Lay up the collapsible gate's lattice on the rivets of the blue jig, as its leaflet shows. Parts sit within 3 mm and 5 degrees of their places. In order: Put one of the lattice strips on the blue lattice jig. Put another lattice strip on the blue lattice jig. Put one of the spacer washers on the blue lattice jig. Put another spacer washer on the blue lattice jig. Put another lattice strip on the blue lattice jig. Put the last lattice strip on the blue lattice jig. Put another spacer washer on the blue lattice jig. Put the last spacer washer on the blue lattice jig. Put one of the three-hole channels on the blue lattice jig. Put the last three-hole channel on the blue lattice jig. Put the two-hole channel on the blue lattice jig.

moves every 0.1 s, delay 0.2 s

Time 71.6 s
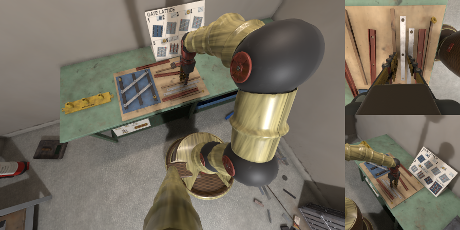C569 R523662371499600502535502407031e543537283

R500500499499501500500
hold
hold
R499502505
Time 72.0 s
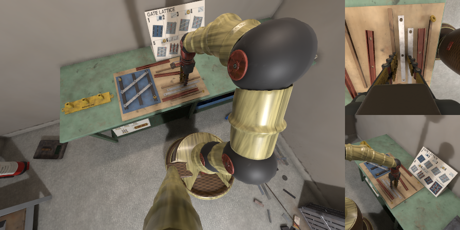C569 R523664371500600500532500405031e543537285

R497506510
R496509513
R497508511
R498508506
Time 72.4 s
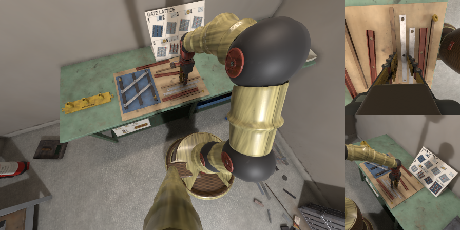C569 R522665373500600499532499405031e542539288

R500508501
R501507499
R501505499
R501502499
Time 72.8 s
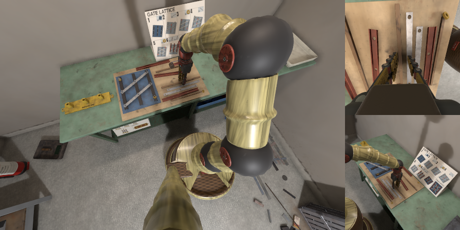C569 R521670376500600499532499405031e541541292

R501501499
R500501502
R499501504
R498501506501500500500
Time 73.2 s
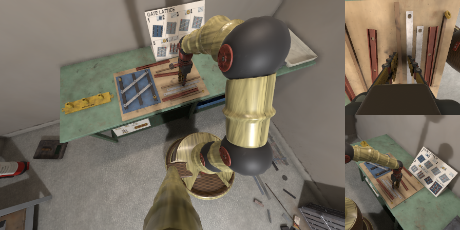C569 R521671376500600500532500405031e541541293

R499501505
R499501504
R500500502
R500497501
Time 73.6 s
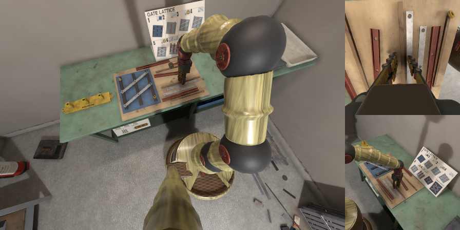C569 R520671379500600500532500405031e540542295

R501492499
R503488493
R505487487
R506492484
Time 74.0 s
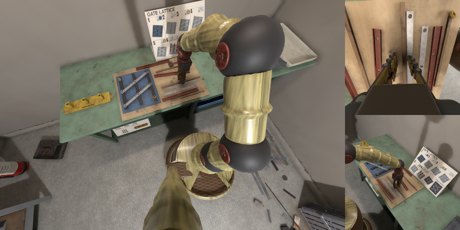C569 R520670379500600500532499405031e540542294

R506496485
R504499491
hold
hold
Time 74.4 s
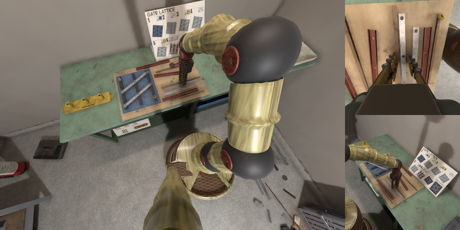C569 R522667374500600500532500405031e542539289

hold
R501488499500500500494
R500478496
R496474486
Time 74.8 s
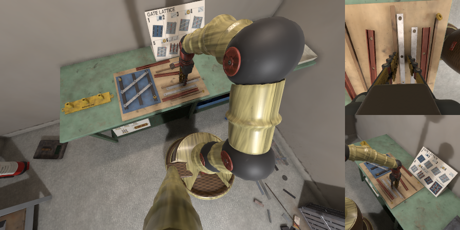C569 R522667373500600500532500405031e542539288

R491479475
R489493472
R491506476
R495514485
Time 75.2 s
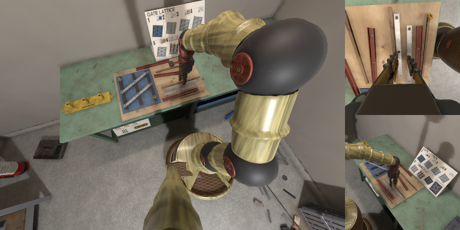C569 R520659368500600501532500405025e543535280

R498512494
R500507498
R501501499500500501500
R501498499
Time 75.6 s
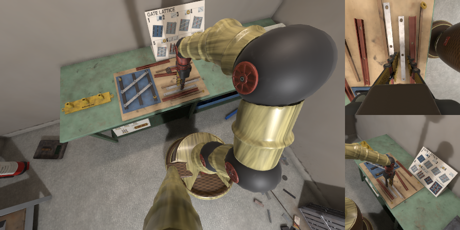C569 R517663361501600500532500405025e542535278

hold
R501500499
R501505500
R501511500
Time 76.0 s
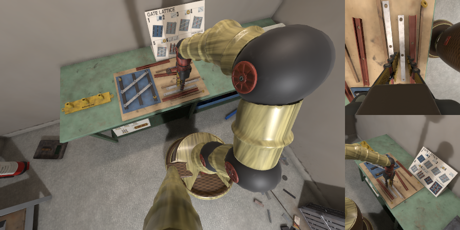C569 R517664361500600500532500405025e542535278

R501513500
R501513500
R501510500
R501508499
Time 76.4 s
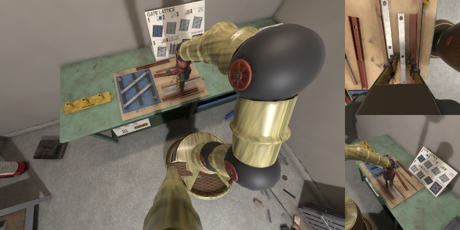C569 R517668361500600500532500405025e542537280

hold
hold
hold
R500499499500500500486
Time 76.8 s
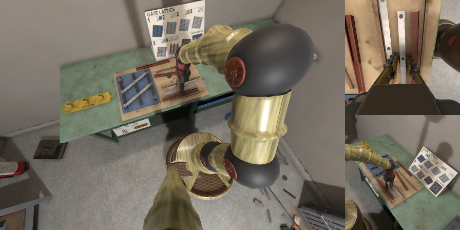C569 R517672362500600500532500405025e541538282

R500500499
hold
hold
hold
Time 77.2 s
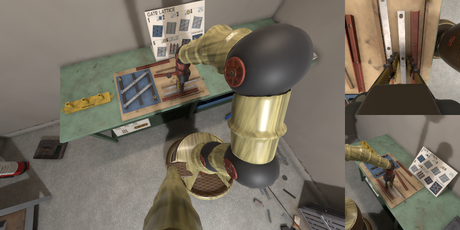C569 R517672362500600500532500405023e541538283

hold
hold
hold
R501488500
R501477500
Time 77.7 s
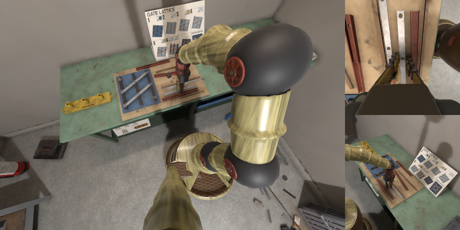C569 R517672362500600500532500405018e541538283

R500471499500493500500
R499474498500485500500
R497476499500482500500
R494478498500482500500
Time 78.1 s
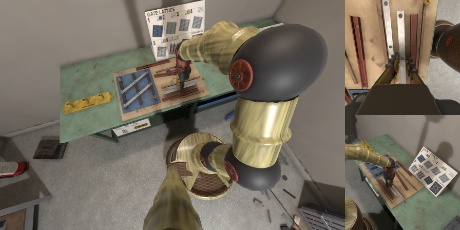C569 R517665361500600500535500406018e542536279

R490480498500481500500
R488482497499481500500
R485485497499481500500
R483488496500481500500
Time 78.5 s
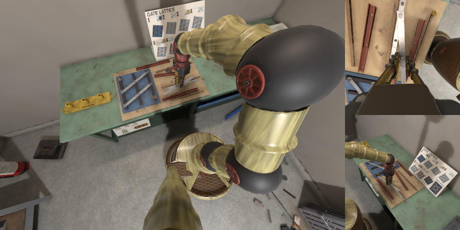C569 R514657361500600501559501419018e542534275

R481491496500481500500
R481493495500482500500
R480495496500482500500
R480497496500481501500
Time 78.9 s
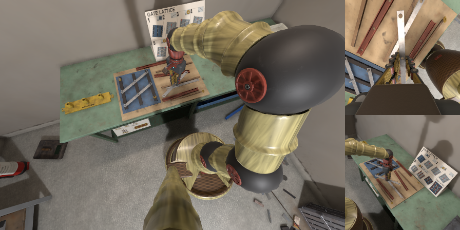C569 R507652360500600500579500439018e541533274

R480498496500481501500
R480498495500481500500
R480497495500482500500
R480498496500482500500
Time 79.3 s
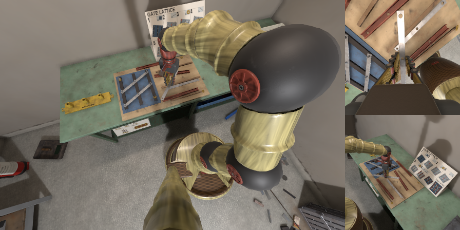C569 R498651358500600500593500463018e539533275

R480498496500481501500
R480498496500481501500
R480497495500481500500
R480498495500481500500
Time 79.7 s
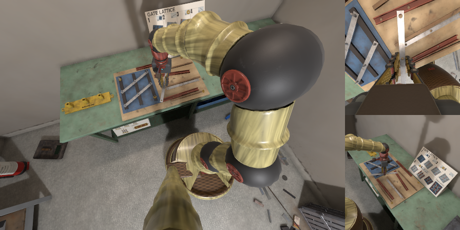C569 R489651357500600500600500490018e536534276

R480498496500481500500
R480498496500482500500
R480498495500482500500
R480498495500481501500
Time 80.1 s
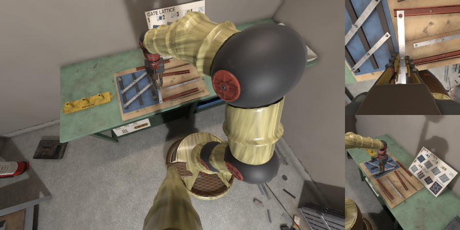C569 R480651355500600500598500518018e533535277

R480498495500481501500
R480498496500482500500
R480498496500482500500
R480499496500481500500
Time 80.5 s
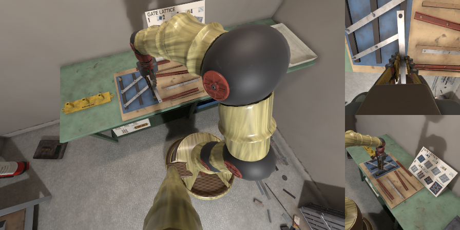C569 R472651354500600500590500545018e529535279

R480499495500481501500
R480500495500481500500
R480500496500481500500
R480502496500481500500
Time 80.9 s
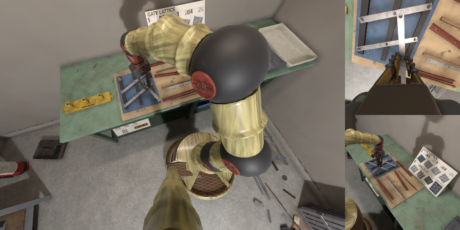C569 R463651352500600500574500567018e525537280

R481503496500482501500
R482505496500482501500
R483508496500481500500
R485511496500481500500
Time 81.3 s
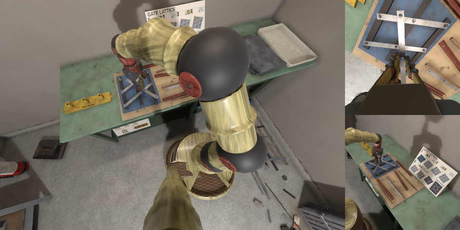C569 R454653351500600500553500585018e520539282

R490512497500484500500
R494510498500487501500
R498507499500491501500
R500504499501494500500
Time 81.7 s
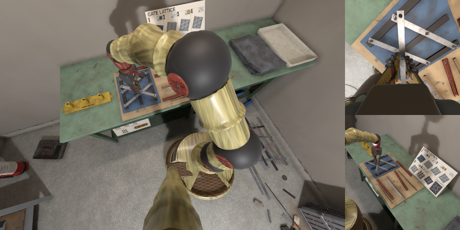C569 R448658350501600500528500596018e516541285

R501502499501497500500
hold
R501498499
hold
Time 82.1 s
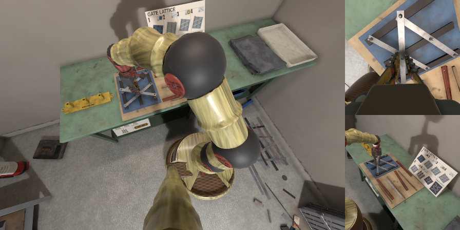C569 R447661349500600500519500598018e514542285

hold
R501499499499500500500
R501501499498500501500
R501502499
R501503499
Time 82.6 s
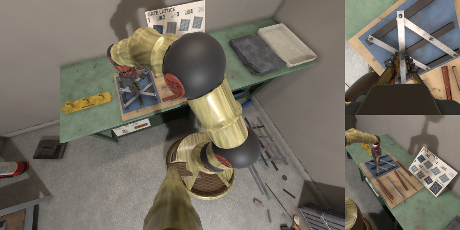C569 R447661349500600500519500598018e514542286

R501502499
R501502499
R501502499
R501503499
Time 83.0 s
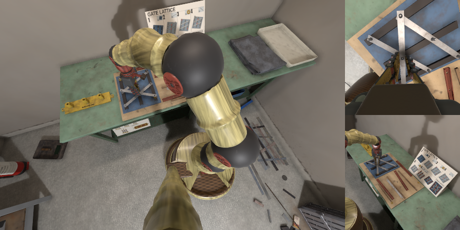C569 R447663349499600498519502598018e514543286

R500503499
R500503499
R501502499
R501502499
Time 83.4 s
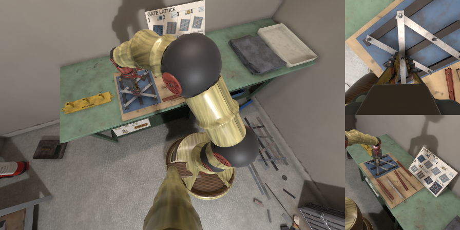C569 R447665349499600498519502598018e513544287

hold
hold
hold
hold
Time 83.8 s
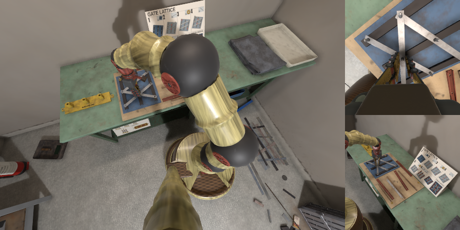C569 R447667349499600499519502598018e513544287

R501498499500500500510
hold
hold
hold
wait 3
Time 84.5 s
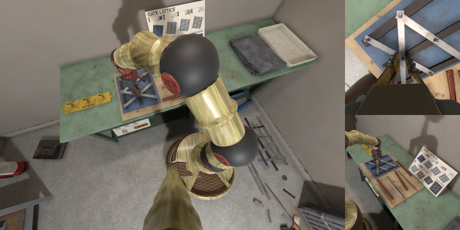C569 R447667349499600498519502598023e513544287

hold
R501492499
R501481499
R504471501503499503500
R510467503508496507500
